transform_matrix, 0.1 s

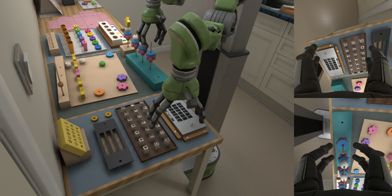R 262 -11 186, 2 2 -100, 99 17 2, 51, tips 19 -33 147, 18 34 147, -18 34 147, -18 -33 147. L 347 424 148, 0 0 -100, 98 -18 0, 126, tips 18 74 147, 18 -74 147, -18 -74 147, -18 74 147. Base. Camera 581 799 576, -27 -72 -64, -94 34 2
right matrix: -0.168 0.986 0.019 0.262 0.986 0.168 0.021 -0.011 0.018 0.022 -1.000 0.186; gripper: 0.051; thumb: 0.019 -0.033 0.147; index: 0.018 0.034 0.147; middle: -0.018 0.034 0.147; ring: -0.018 -0.033 0.147
left matrix: 0.183 0.983 -0.003 0.347 0.983 -0.183 -0.002 0.424 -0.002 -0.002 -1.000 0.148; gripper: 0.126; thumb: 0.018 0.074 0.147; index: 0.018 -0.074 0.147; middle: -0.018 -0.074 0.147; ring: -0.018 0.074 0.147
base: 0.000 0.000 0.000

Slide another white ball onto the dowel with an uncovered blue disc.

right matrix: -0.177 0.984 0.030 0.267 0.984 0.176 0.036 -0.013 0.030 0.036 -0.999 0.218; gripper: 0.052; thumb: 0.019 -0.034 0.146; ring: -0.018 -0.034 0.147
left matrix: 0.183 0.983 -0.002 0.347 0.983 -0.183 -0.001 0.424 -0.002 -0.001 -1.000 0.148
